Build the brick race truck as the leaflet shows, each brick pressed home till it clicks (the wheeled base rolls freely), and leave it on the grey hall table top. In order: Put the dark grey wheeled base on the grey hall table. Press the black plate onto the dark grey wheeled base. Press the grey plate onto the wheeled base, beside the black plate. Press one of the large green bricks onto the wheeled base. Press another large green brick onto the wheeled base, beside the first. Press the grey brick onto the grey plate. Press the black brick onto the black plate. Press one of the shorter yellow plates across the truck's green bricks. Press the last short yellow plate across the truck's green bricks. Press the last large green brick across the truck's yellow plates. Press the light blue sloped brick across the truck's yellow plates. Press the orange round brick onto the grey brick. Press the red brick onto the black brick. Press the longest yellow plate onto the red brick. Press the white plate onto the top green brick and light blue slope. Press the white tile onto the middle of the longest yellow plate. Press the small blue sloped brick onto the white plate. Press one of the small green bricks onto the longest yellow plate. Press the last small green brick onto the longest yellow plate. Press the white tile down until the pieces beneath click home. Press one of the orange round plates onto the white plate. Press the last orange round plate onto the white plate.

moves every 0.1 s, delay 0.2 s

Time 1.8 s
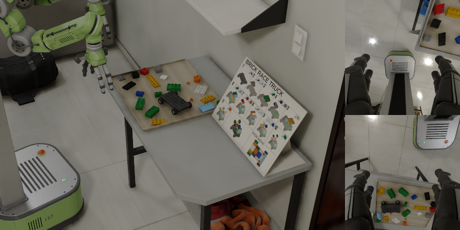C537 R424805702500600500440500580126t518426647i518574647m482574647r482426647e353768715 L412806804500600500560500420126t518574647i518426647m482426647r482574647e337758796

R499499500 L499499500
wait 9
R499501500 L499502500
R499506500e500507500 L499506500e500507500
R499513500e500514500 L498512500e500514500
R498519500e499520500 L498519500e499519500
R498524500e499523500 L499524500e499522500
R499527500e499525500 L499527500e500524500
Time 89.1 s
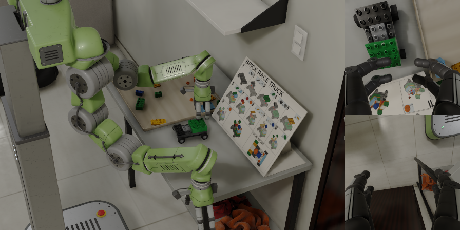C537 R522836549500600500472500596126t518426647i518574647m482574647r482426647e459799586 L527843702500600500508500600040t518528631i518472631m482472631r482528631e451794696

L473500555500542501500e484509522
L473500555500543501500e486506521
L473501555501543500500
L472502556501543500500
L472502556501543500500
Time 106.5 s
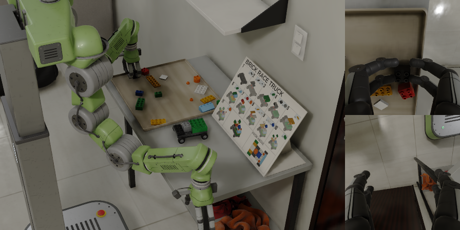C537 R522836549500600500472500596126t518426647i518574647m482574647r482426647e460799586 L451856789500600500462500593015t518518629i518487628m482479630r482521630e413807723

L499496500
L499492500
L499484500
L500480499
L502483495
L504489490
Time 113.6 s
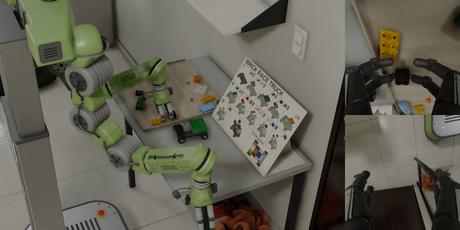C537 R522836549500600500472500596126t518426647i518574647m482574647r482426647e460800586 L492856711514599503474500596038t518528631i518473631m482473630r482527630e409812694

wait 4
L499496501
L499492501
L499485500
L499481500
L500485500500503500500
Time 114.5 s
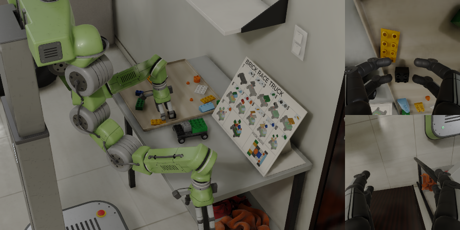C537 R522836549500600500472500596126t518426647i518574647m482574647r482426647e460800586 L492853711514599503474501596039t518528630i518472631m482472630r482528630e410812694

L500493500501507501500
L501497500502513502500
L503499500502520503500
L505499499502528503500
L506499499503535504500
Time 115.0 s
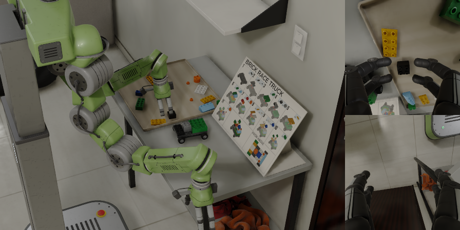C537 R522836549500600500472500596126t518426647i518574647m482574647r482426647e460800586 L492849711512599503492498600039t518528630i518472631m482472630r482528630e413810695

L506499499503537504500
L506499498503538504500
L505500498502538504500
L505500499501538503500
L506500499501538503500
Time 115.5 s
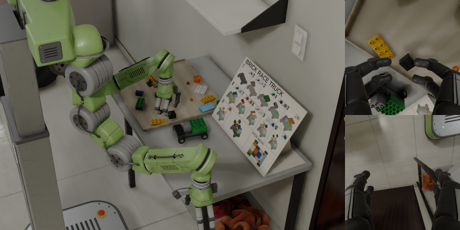C537 R522836549500600500472500596126t518426647i518574647m482574647r482426647e460800586 L496849710506600502556495582039t518528630i518472631m482472630r482528630e419807696

L506500499501537503500
L505500499500531503500
L503500499500525502500
L502499499500517501500
L501499500500510501500
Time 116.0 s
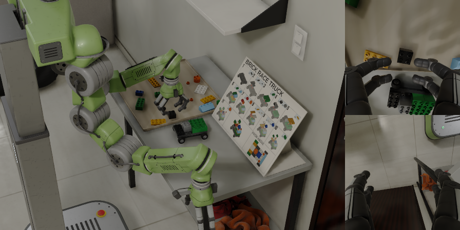C537 R522836549500600500472500596126t518426647i518574647m482574647r482426647e460800586 L499849709501600500594499535039t518528630i518472631m482472630r482528630e425804696

L500499500500505500500
L499500500
hold
hold
L498503501500499500500
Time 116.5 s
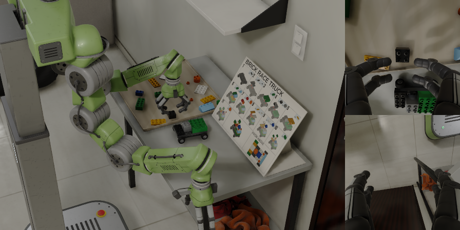C537 R522836549500600500472500596126t518426647i518574647m482574647r482426647e460800586 L500849709500600500597500526039t518528630i518472631m482472630r482528630e425804696

L498507501
L499510501
L499511500
L499511500
L499508500t500496500i500503500m500502500r500498500
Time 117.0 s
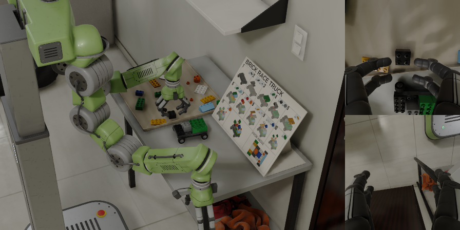C537 R522836549500600500472500596126t518426647i518574647m482574647r482426647e460800586 L499854709500600500596500527039t518528630i518472631m482472630r482528630e425805696

L499505501t500493500i500508500m500508500r500492500
L499503501t500494500i500510500m500510500r500490500
Lt500497500i500505500m500505500r500495500
Lt500504500i500501500m500505500r500495500
Lt500502499i500503498m500501499r500499499
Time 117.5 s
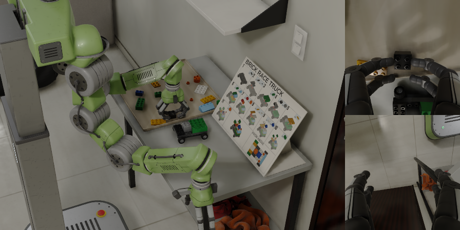C537 R522836549500600500472500596126t518426647i518574647m482574647r482426647e460800586 L499856709500600500596500527027t519522631i518479631m482480630r482520630e424805696

Lt500499498i500505497m500504498r500497498
Lt500496499i500507498m500504498r500496498
Lm500504499r500496499
Lt500496500
L499500500i500506499m500502500r500498500
